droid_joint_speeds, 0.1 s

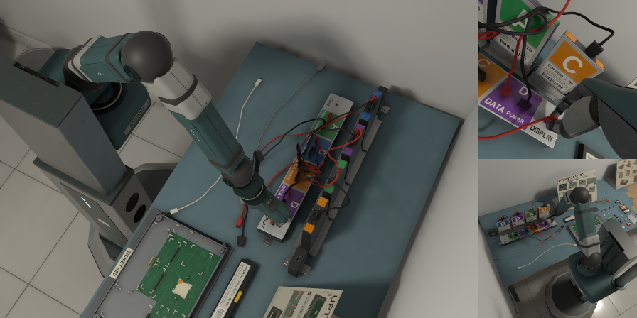R joints 95 42 112 -4 1, 28 -524 68, 2 14 -99, -10 -99 -14, 0, tips 15 38 124, 16 57 125, 7 46 63. Torso joints 686. Base. Camera -406 -781 1431, 35 28 -89, 49 -87 -7

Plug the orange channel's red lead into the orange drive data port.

[0.00, 0.00, 0.00, 0.00, 0.00, 1.00, 0.000, 0.000, 0.000, 0.000, 0.000, 0.000, 0.000, 0.000, 0.000, 0.000, 0.000, 0.000, 0.00]
